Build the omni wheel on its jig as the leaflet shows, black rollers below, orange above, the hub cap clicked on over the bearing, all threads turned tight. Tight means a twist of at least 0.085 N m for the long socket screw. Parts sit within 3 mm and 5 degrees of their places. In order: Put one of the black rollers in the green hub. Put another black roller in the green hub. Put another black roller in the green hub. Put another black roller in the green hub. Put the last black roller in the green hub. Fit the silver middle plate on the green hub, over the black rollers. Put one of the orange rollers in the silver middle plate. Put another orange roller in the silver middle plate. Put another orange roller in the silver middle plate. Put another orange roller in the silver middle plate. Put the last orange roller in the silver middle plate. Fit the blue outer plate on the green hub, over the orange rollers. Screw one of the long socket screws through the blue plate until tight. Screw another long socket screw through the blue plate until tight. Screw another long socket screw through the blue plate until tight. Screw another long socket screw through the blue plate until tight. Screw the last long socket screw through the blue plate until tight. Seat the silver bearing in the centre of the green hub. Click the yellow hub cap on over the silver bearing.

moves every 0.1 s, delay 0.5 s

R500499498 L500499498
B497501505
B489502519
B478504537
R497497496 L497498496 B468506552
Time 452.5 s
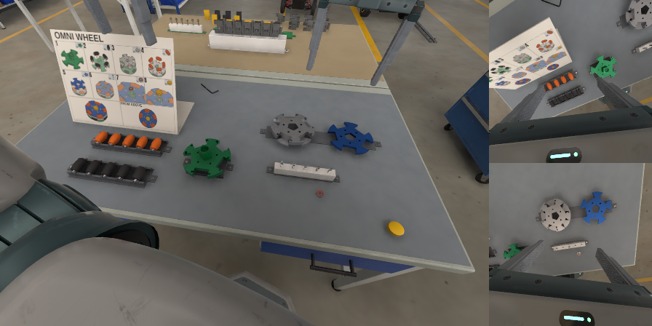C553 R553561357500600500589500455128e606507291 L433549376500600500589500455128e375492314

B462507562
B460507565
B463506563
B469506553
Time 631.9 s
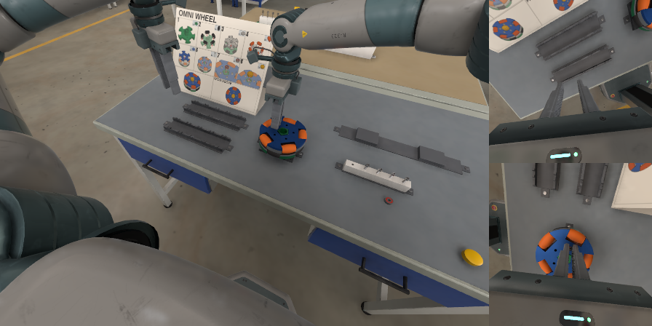C553 R524611370500600500544500590008e576519306 L445588385500600500572500430035e375536338

R501499498501426499500
R500499498501426500500
R500499499500430500500
R500499499500450500500
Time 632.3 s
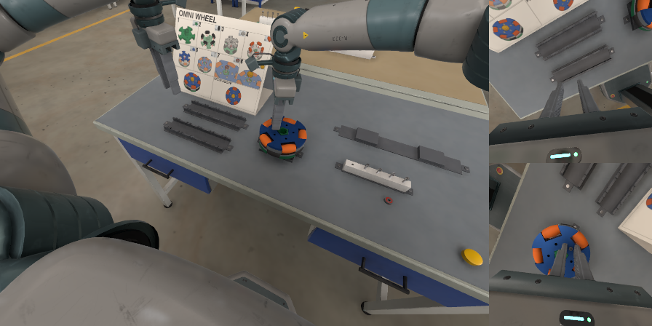C553 R524611370500600500492500600017e578521307 L445588385500600500572500430035e375536338

R501499499500473500483
hold
hold
hold
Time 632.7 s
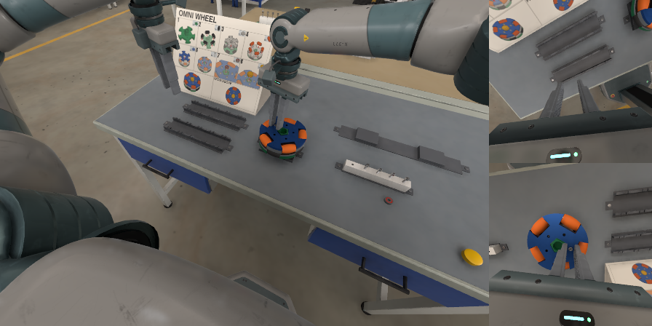C553 R524611370500600500419500558017e581526308 L445588385500600500572500430035e376536338

hold
R500499498500524500500
R500499498500543500500e493491499
R501499499500542500500
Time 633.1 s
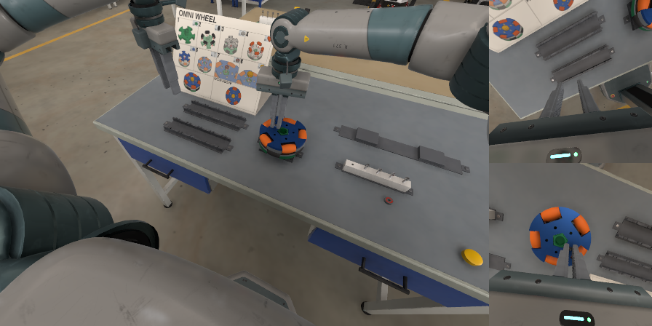C553 R524611370500600500404500528008e582529308 L445588385500600500572500430035e376536338

R501499499
R501499499500508500500
hold
hold
hold
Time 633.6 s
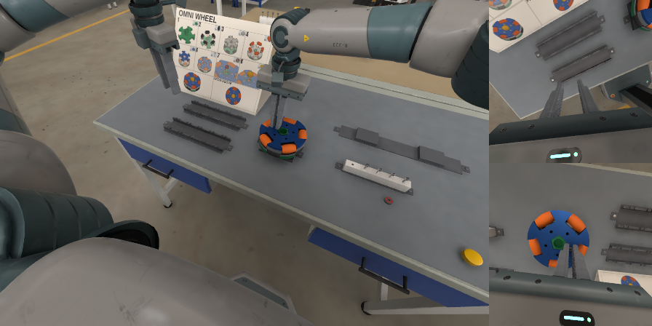C553 R524611370500600500416500555008e581527308 L445588385500600500572500430035e375536338

R501499499501523500500
R501499499501542500500
R501499499500541500500
R501499498500524500500
hold
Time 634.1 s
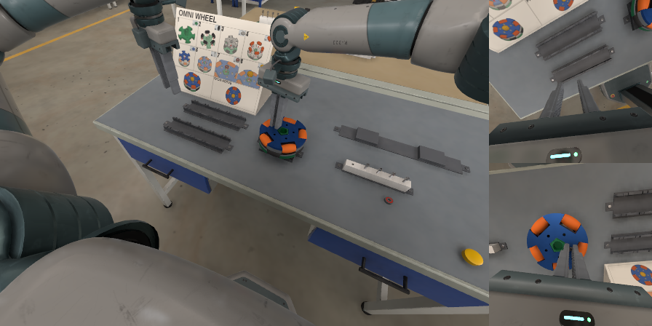C553 R524611370500600500424500565007e580525308 L445588385500600500572500430035e376536338

hold
R501499498500501500500
hold
R500499498500501500514
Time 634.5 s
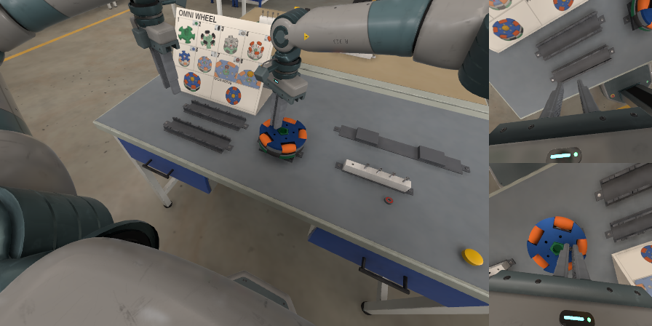C553 R524611370500600501450499587008e580524307 L445588385500600500572500430035e376536338

hold
R500499498500500500500
hold
R501497499500498500500
R501494498500497500500
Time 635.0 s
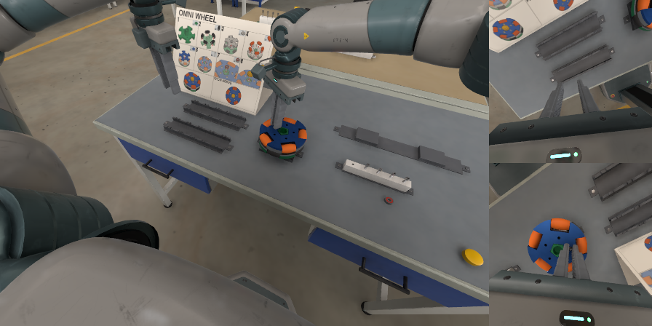C553 R524611370500600500456500590008e580523307 L445588385500600500572500430035e376536338

R506489496500488500500
R514482491500474500500
R529480485500457500500
R544481477500444500500
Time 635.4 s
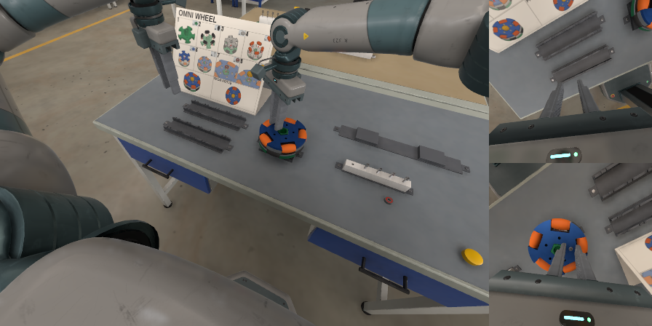C553 R524611370500600500457500590022e579523307 L445588385500600500572500430035e376536338

R557487471500435500500
R564492467500431500500
R566498465499431500500
R566502465499432499500
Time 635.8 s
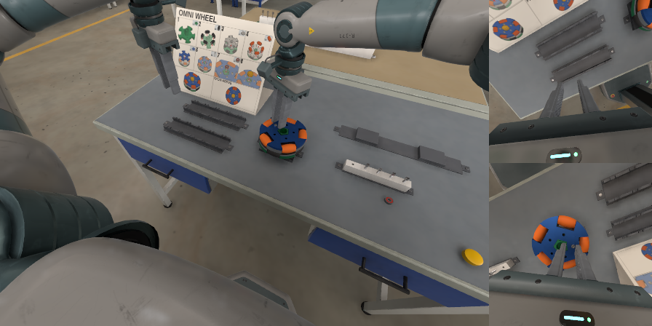C553 R527607368500600500441500581022e582522306 L445588385500600500572500430035e376536338

R564506466499433499500
R562508467500434499500
R561510468499435500500e552529463
R558512469499436500500
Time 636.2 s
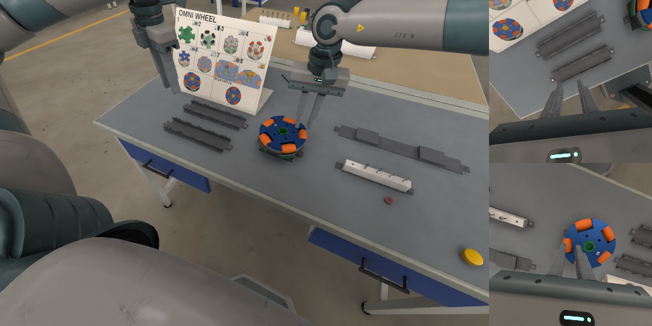C553 R545603359500600501402500518022e601521299 L445588385500600500572500430035e375536338

R555514472499437500500
R546516476500440499500
R537517480500447499500
R524515486500461499500
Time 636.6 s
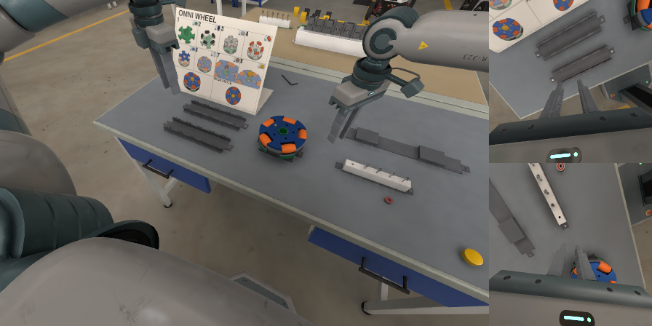C553 R567605348500600501418501443022e622526287 L445588385500600500572500430035e375536338

R514511491499477499500
R506506496499489500500
hold
hold
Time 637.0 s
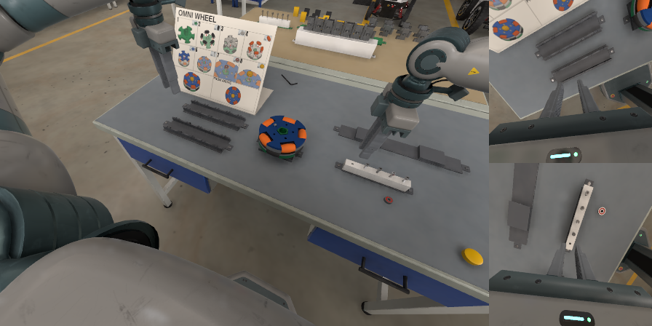C553 R585610340500600501477501403022e637535274 L444588385500600500572500430035e375536338

hold
hold
R501501499
R501504499
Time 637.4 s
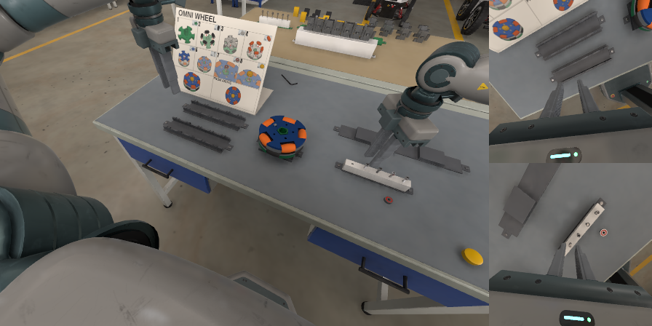C553 R589614337500600500506500400022e641538269 L444588385500600500572500430035e375536338

R500506499
R500506499
R500507499
R500509499
R500509499
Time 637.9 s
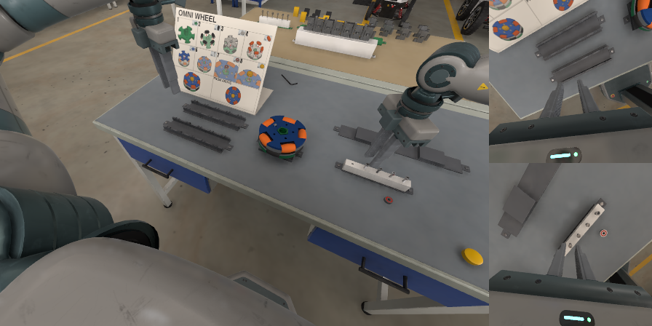C553 R590614337500600500506500400022e641539269 L444588385500600500572500430035e375536338

R500507499
R501504499
R501502498501500500478
R501500498
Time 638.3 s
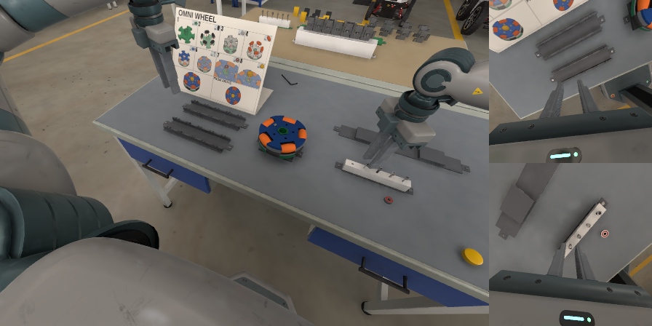C553 R590617337500600500506500400022e641540270 L444588385500600500572500430035e375536338

hold
hold
R500499499
R500495499
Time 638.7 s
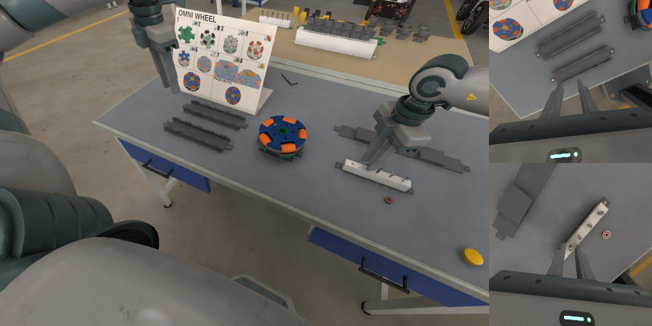C553 R590619337500600500506500400022e641542270 L444588385500600500572500430035e375536338

R500491499
R500482499
R500475499
R499469499500496500500e496481502
R496466500500490500500
R485466503499477500500
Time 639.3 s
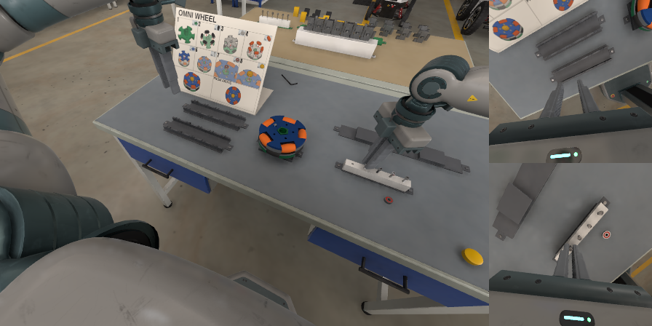C553 R590619337500600501506501400008e641542269 L444588385500600500572500430035e375536338

R473466508500463500500
R457469513500450499500
R444472517500443499500
R435478520500439499500
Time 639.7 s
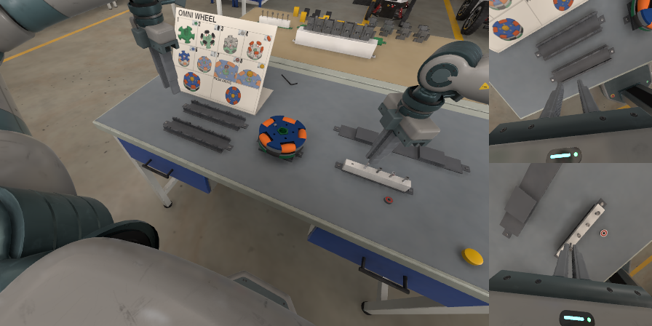C553 R590612337500600501507501400008e641538269 L444588385500600500572500430035e375536338

R431482522500438500500e451494545
R429487522500437500500
R429491522500437500500
R432497521500437500500
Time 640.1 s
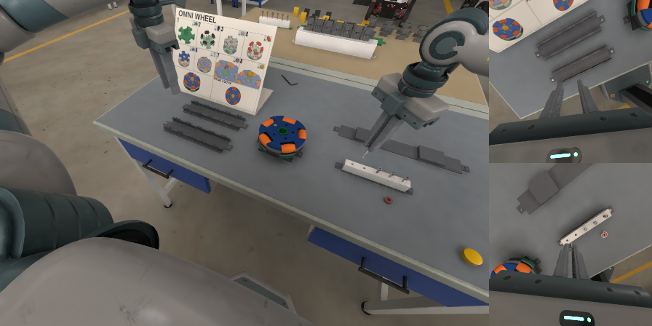C553 R582601340500600500543501410008e636532274 L444588385500600500572500430035e375536338

R437504519500438500500
R448511515501443501500
R461515511501450501500
R477514506501465501500
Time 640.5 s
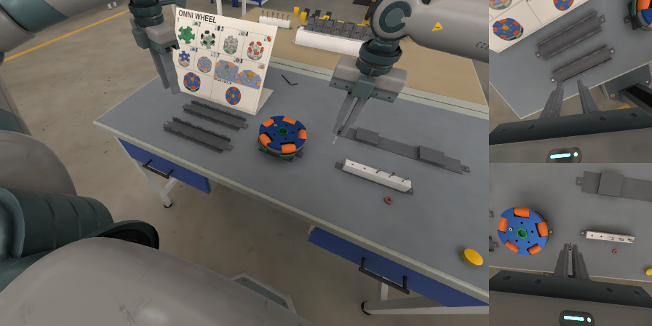C553 R559595347500600500592499461008e621530289 L444588385500600500572500430035e375536338

R488511503501478500500
hold
R498502499
hold
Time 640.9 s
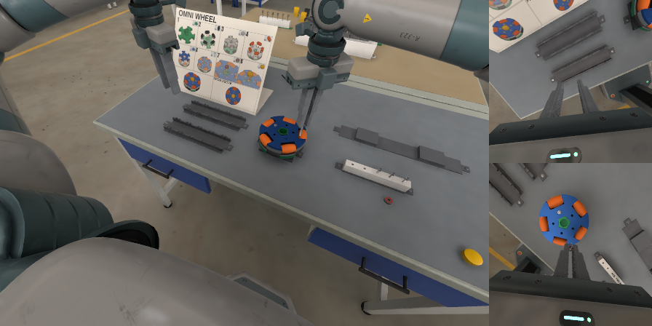C553 R537595354501600499595500532008e603533301 L445588385500600500572500430035e375536338

hold
hold
R501500499500493500500
R501500499500486500500
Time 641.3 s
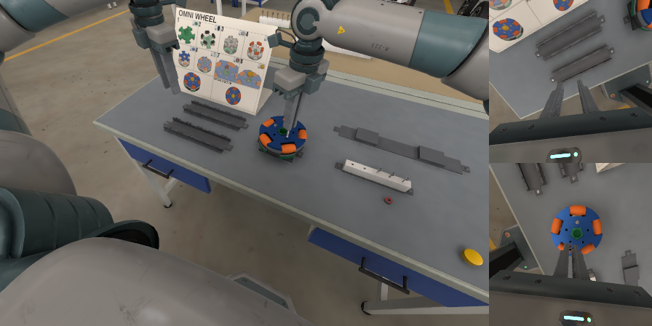C553 R531600356500600500579500561008e598536304 L445588385500600500572500430035e375536338

R500501499500487500500
R500502499
R500504499
R501505499
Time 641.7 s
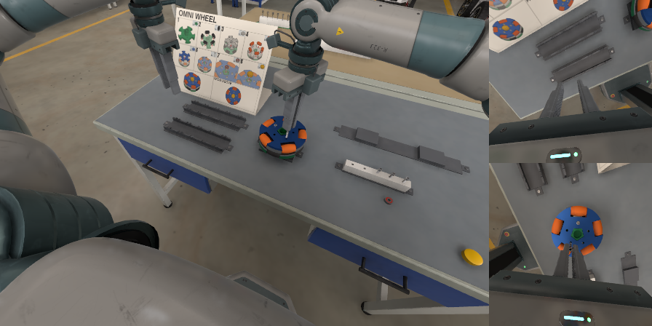C553 R531600356500600500578499562008e598536304 L445588385500600500572500430035e375536338

R501505499
R501504499
hold
R500500498
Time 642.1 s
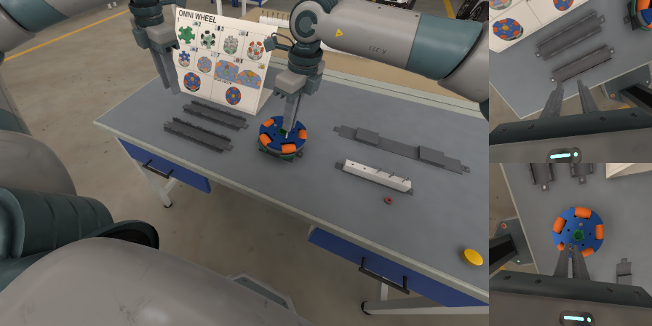C553 R531601356500600500570500572008e598537304 L445588385500600500572500430035e375536338

hold
hold
hold
R501501499
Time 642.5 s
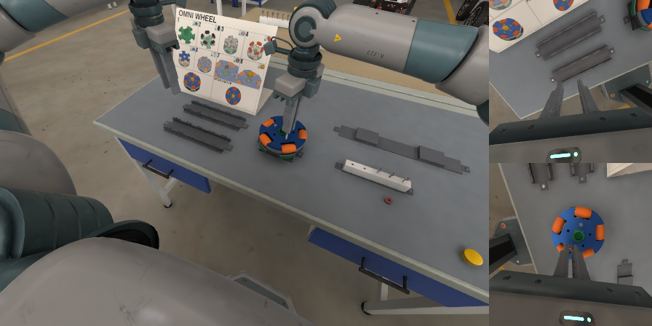C553 R531603357500600500570500572008e598538304 L445588385500600500572500430035e375536338

R501503499
R500508499
R500512498
R500515498
R500515498
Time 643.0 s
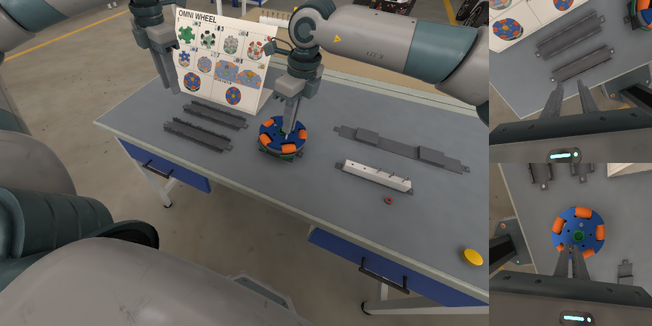C553 R531603357500600500570500572008e598538304 L445588385500600500572500430035e375536338

R501512499
R500508499500503501500
R500504499500523501500e498500501
R501502498500546500500
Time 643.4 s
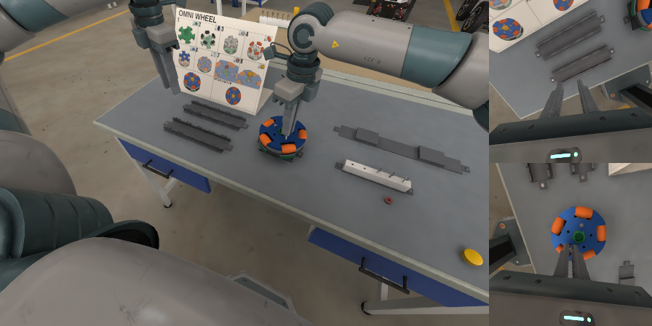C553 R531606357500600500570500572008e598540304 L445588385500600500572500430035e375536338

R501500498500564500500
R501500498500570500500
R500500498500572500500
R500500498500573500500
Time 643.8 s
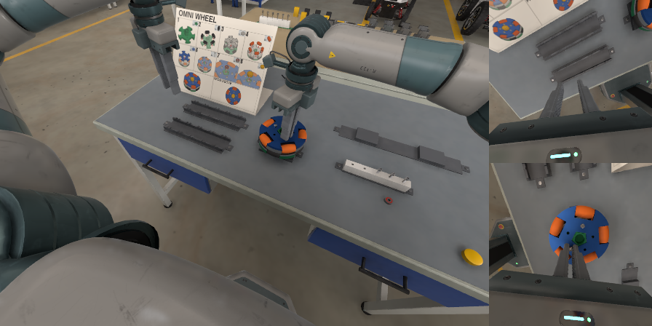C553 R531610357500600500571500570008e598543304 L445588385500600500572500430035e375536338

R500500498500573501500
R500500498500572501500
R500500498500572501500
R500500498500572500500
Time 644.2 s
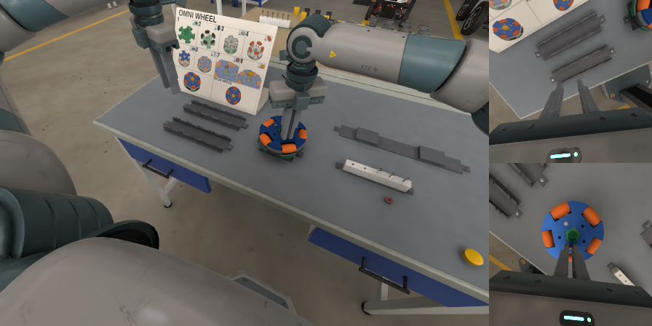C553 R531610357500600500600500506008e598541304 L445588385500600500572500430035e375536338

R500500498500572500500e498494500
R500500498501572500500
R500500499501572501500
R500500499501572501500
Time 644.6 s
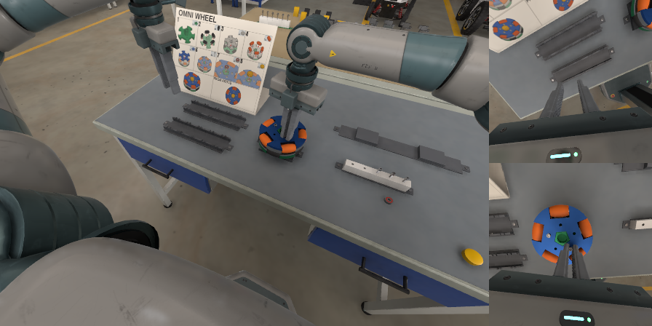C553 R531610357500600500570500428008e598540304 L445588385500600500572500430035e375536338

R500500499500572501500
R500500499500572500500e496491500
R500500499500572500500
R500500499500572500500
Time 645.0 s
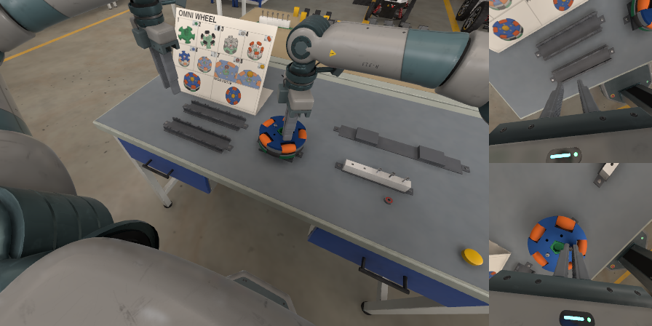C553 R531610357500600500492500400008e598537304 L445588385500600500572500430035e375536338

R500500499501572500500
R500500499501573500500
R500500499501573500500
R500500499500572501500
